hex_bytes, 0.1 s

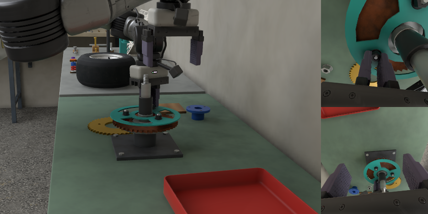R 28 146 907, 0 100 0, -96 0 -30, 94. L -22 308 1158, 4 100 -5, -82 0 -58, 14. Base. Camera 418, 1 27 96, 100 -3 0

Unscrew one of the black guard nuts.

800800800800800800000800800800800800800ECD800800800
